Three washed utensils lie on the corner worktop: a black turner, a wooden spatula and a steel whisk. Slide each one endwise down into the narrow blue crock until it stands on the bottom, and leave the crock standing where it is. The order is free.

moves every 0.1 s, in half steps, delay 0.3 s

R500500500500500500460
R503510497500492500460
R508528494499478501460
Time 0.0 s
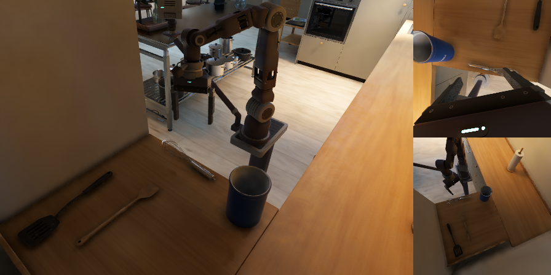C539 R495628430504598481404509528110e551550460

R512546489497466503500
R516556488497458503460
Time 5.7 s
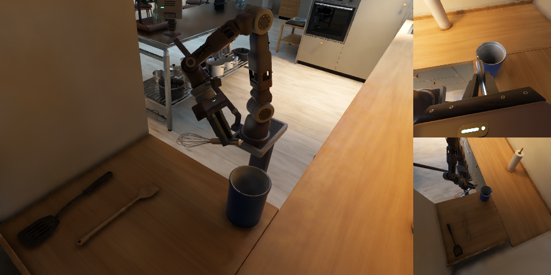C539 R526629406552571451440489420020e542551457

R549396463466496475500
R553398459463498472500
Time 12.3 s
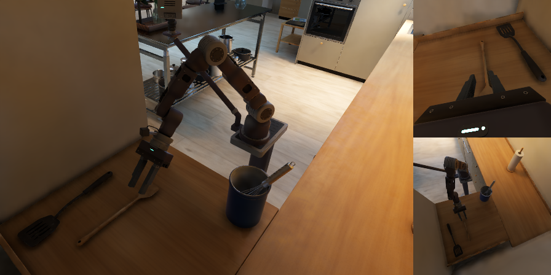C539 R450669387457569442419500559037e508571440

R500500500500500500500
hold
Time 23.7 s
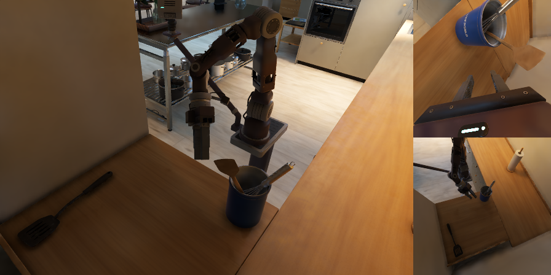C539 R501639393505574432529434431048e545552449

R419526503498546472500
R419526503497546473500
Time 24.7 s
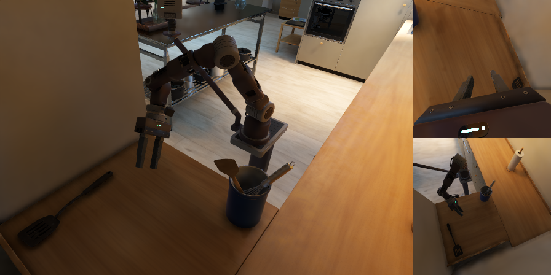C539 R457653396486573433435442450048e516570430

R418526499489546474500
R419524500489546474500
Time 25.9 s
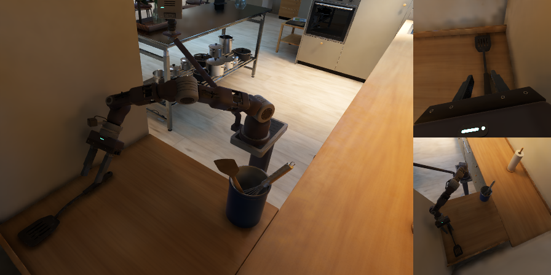C539 R411669397467571438410495543048e489600430

hold
R498512493
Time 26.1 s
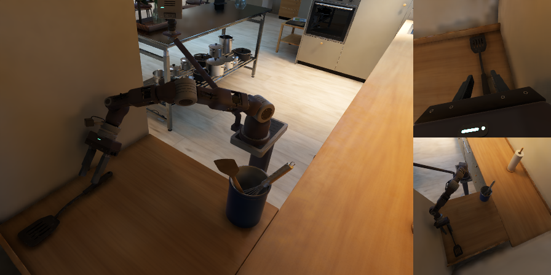C539 R408670398465571439414501551048e489601430

R495528490
R494540489e491530492
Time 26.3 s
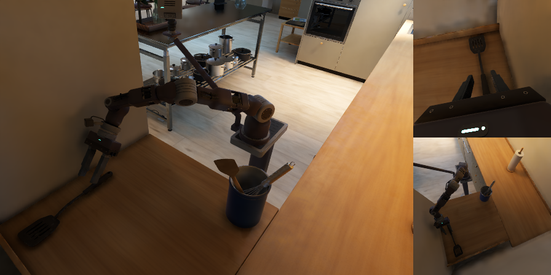C539 R408670398464571439414500551048e489601430

R494542489499500501500e491532492
R495538493
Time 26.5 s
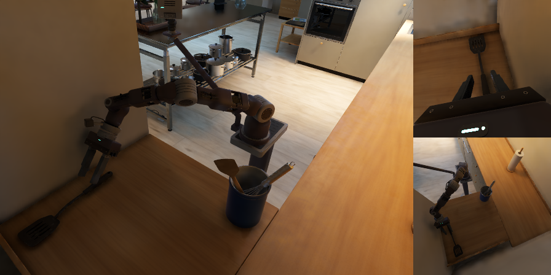C539 R408671397464571439414500551048e488602430

R499528499
R500514500
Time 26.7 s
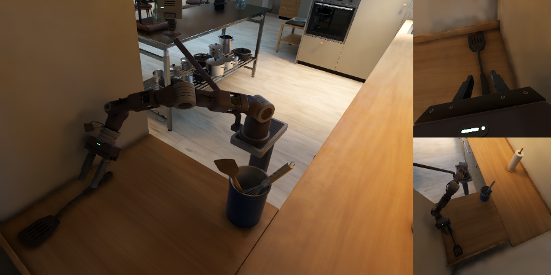C539 R407675396464571439414500551048e487605429

hold
hold
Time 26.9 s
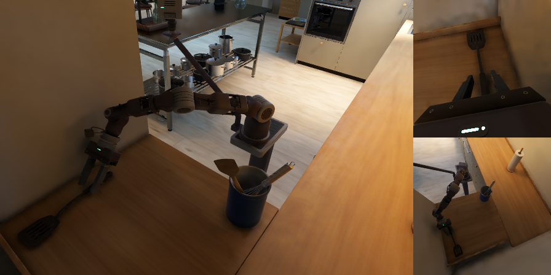C539 R407679395464570439414500551048e486608429

R500500500500500500460
R500500500500500500460
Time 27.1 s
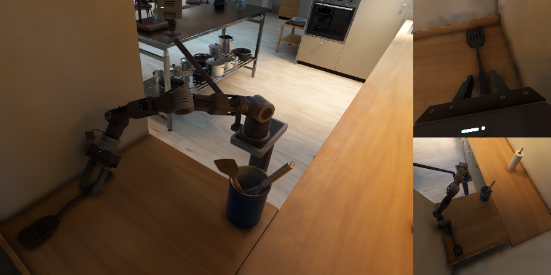C539 R406681395464570439414500551048e486609429

R500500500500500500460
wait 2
R500500500500500500471
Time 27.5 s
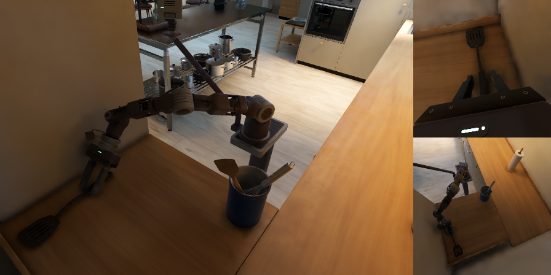C539 R406681395464570439414500551048e486609429

hold
hold
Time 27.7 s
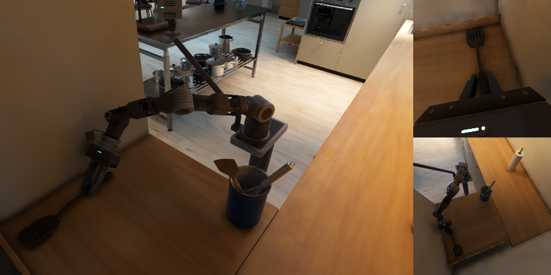C539 R406681395464570439414500551020e486609429

R500496500
R500480500
R501464499501498501500
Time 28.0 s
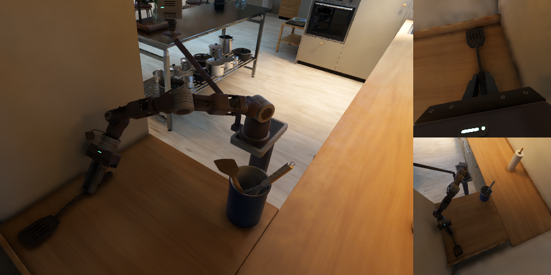C539 R406681395464570439414500551020e486609429

R510462501503494505500
R520464507506488511500
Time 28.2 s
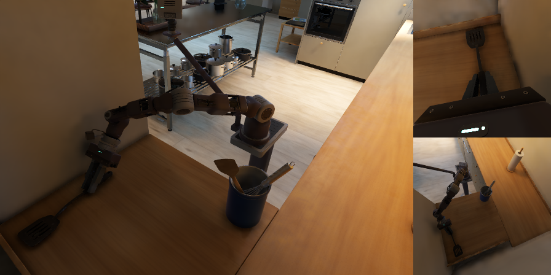C539 R406681395464570439414500551020e486609429

R529460510509480514500
R536454511512476516500
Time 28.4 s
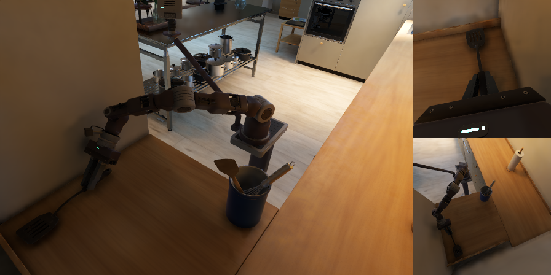C539 R407677395464571439414500551020e487607429

R539452511514476518500
R539454511512476516500
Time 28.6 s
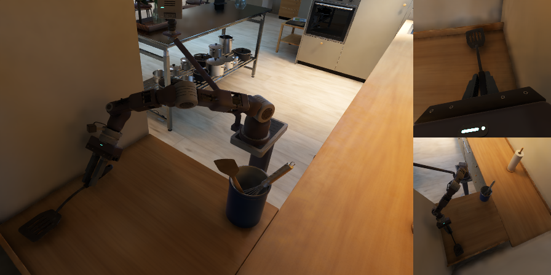C539 R409673396463571439412495547020e489603428

R533462508509480514500e527464494
R524474506506486511500
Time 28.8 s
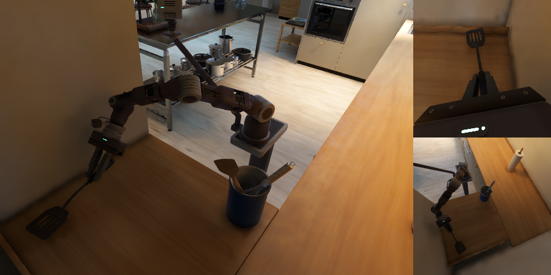C539 R412668397464571439409488539020e492597428

R513486504
hold
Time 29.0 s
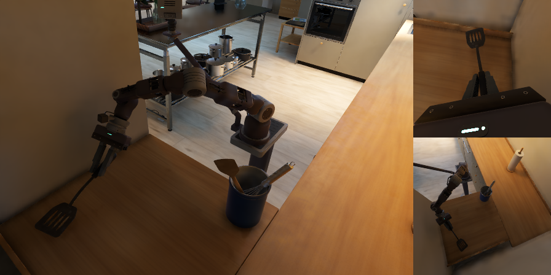C539 R418662399465572440407478528020e495591428

hold
hold
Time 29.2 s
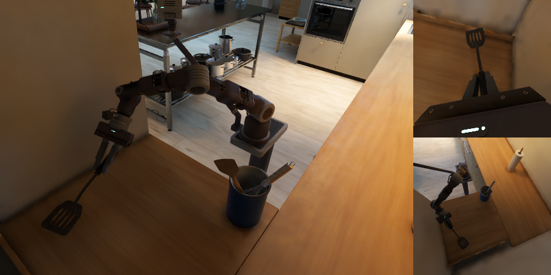C539 R420660399465572440406474524020e498589427

R516476509505488507500
R535450518512474514500
R552434525517466520500
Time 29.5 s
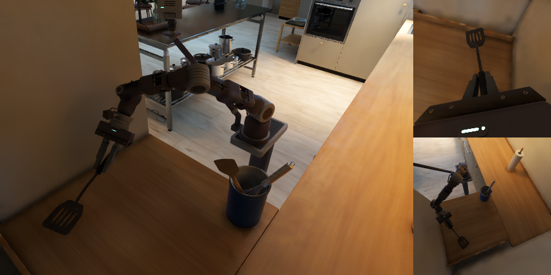C539 R420660399465572440406474524020e498588427

R562424526518460524500
R567420528518458524500
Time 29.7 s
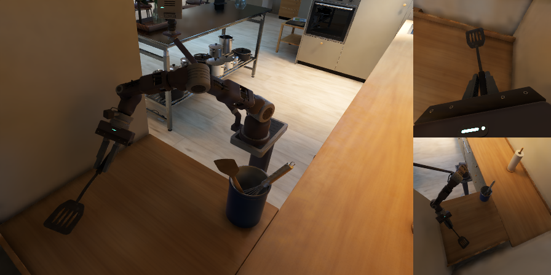C539 R421658400466572440406472520020e499586428

R568420529518458524500
R572420527517456526500
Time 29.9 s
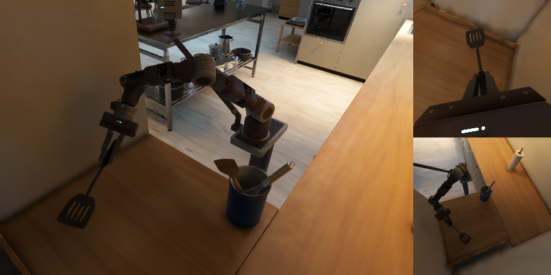C539 R427651403468573440407464506020e504580429

R574420526516456527500
R575420524516456527500e572450530
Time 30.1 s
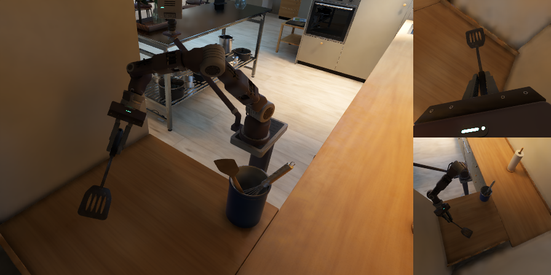C539 R434642406470575441411456489020e510573431

R576422523516456527500
R575424521514456529500
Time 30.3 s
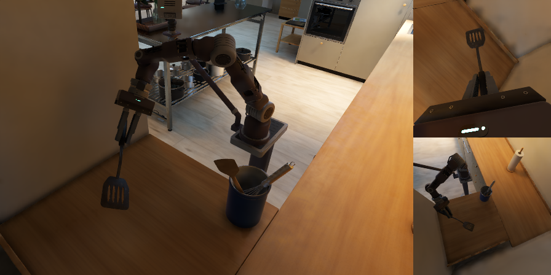C539 R442634409472576441419448472020e518566434

R576426520512456529500
R579426517512456529500
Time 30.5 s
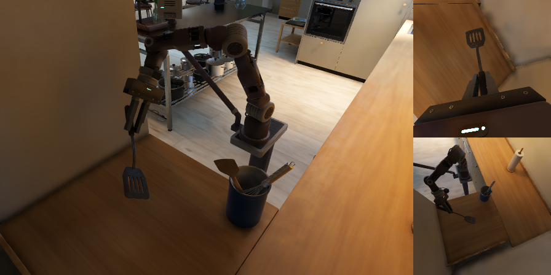C539 R450625411473576441431442457020e526561438

R580428513513458530500
R581430511512458532500
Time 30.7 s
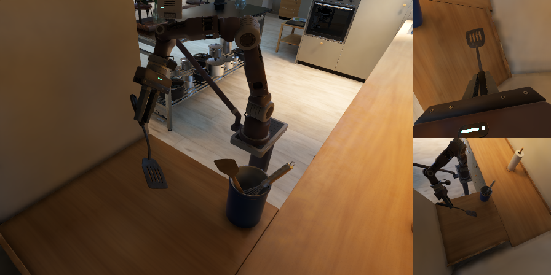C539 R457617414474577441445438443020e534556443

R581432508509458532500
R584434505509458532500
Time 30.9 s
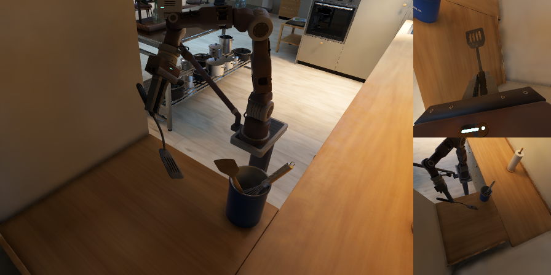C539 R466609416475577441462436433020e543552450

R586436500509458535500
R587440492509458535500
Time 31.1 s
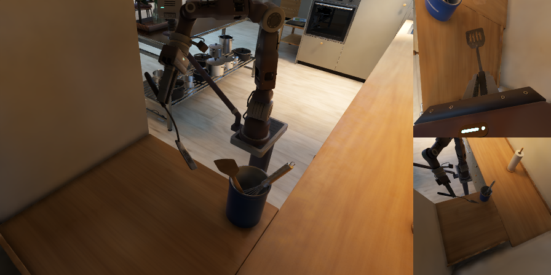C539 R474601417475577441481436425020e553550463

R588446485506460535500
R594454476506462535500
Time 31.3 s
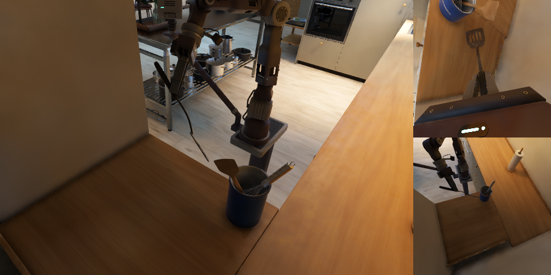C539 R483594418475576440501438421020e559550477

R597458469508462536500
R597468461508462536500
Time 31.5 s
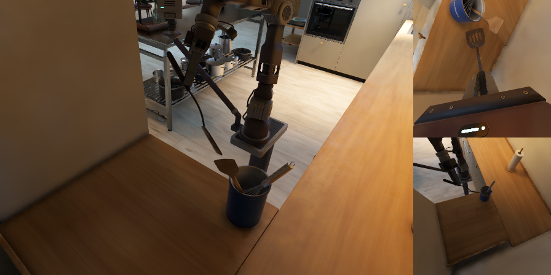C539 R490589417473575439517442421020e564553486

R598478454506462535500
R596490447508464534500
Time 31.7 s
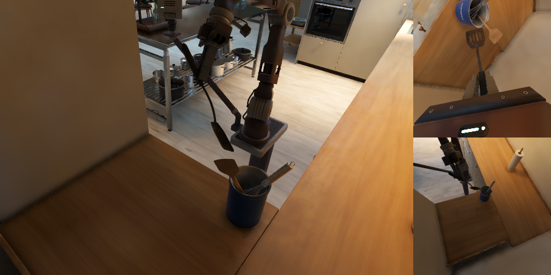C539 R502582415472573437540450423020e569555492

R596500441508464534500
R593512438508466534500
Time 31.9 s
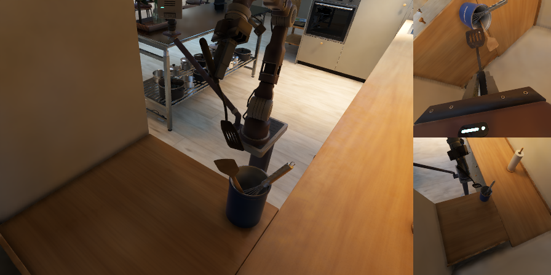C539 R513579411470571436556459428020e572557495

R586522440508466534500
R569526449507470528500
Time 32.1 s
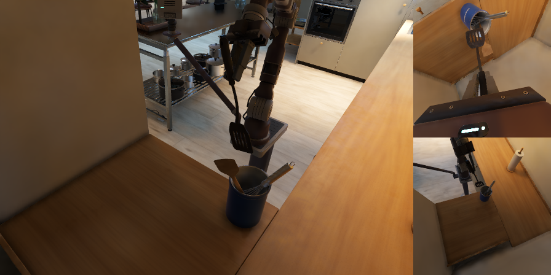C539 R523577405469569434570470435020e575558497

R549524463507478519500
R526514480505488510500
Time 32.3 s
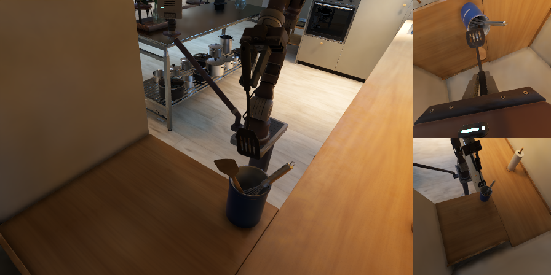C539 R533578399468567433581482444020e577558497

hold
hold
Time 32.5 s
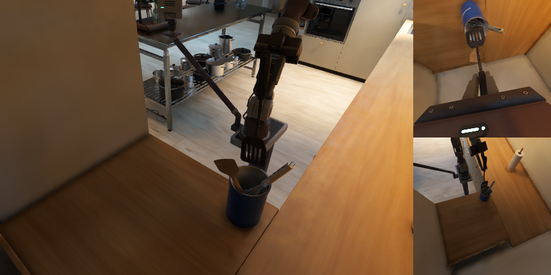C539 R541581393467565431588494452020e578558496

hold
R501520499
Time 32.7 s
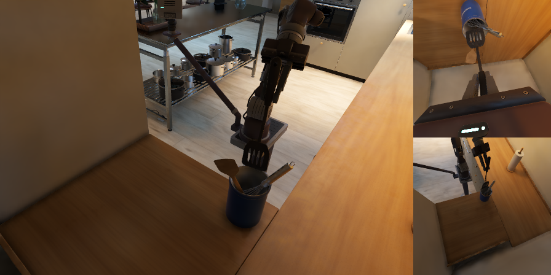C539 R543583391468565431590498456020e578558496

R501542499
R500556500499502499500
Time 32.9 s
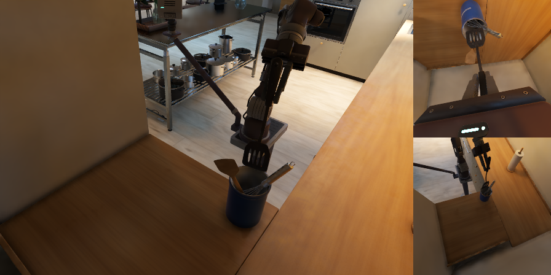C539 R544583391468565431590499457020e578558496

R500564503
R502570504
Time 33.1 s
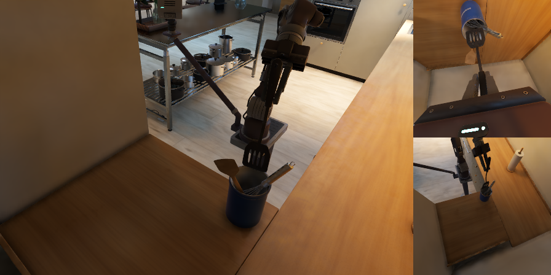C539 R544585391468565431590498457020e578558496

R502574504
R500576503
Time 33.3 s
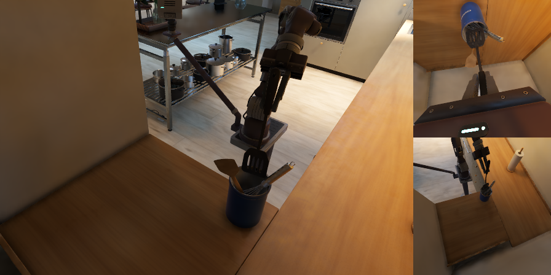C539 R544591391468564430590498457020e580559497

R500574503500500500500
R500570503
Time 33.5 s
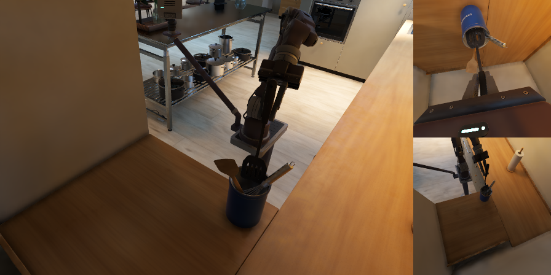C539 R544598391468564430590498456020e582560498

R501564501
R501552501
